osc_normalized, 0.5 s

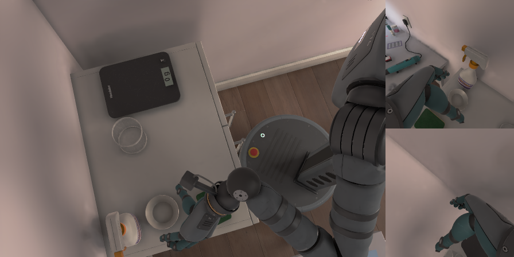R 537 15 365, 10 99 -8, 99 -10 -4, 96, tips 15 -12 123, 21 106 124, 4 106 125, -13 107 122, -28 104 102. L 291 448 173, 58 3 -81, 24 -96 14, 96, tips 15 12 123, 21 -106 124, 4 -106 125, -13 -107 122, -28 -104 102. Camera 231 445 985, 14 -23 -96, -87 -49 -1

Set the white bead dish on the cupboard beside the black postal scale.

[0.000, 0.001, -0.002, 0.000, 0.000, 0.000, -1.00, 0.000, 0.000, 0.000, 0.000, 0.000, 0.000, 0.000, 0.000, 0.000, 0.000, 0.000, 0.000, 0.000, 0.000, 0.000, 0.114, 0.002, -0.364, 0.424, -0.192, 0.286, -1.00, 0.000, 0.000, 0.000, 0.000, 0.000, 0.000, 0.000, 0.000, 0.000, 0.000, 0.000, 0.000, 0.000, 0.000, 0.000]
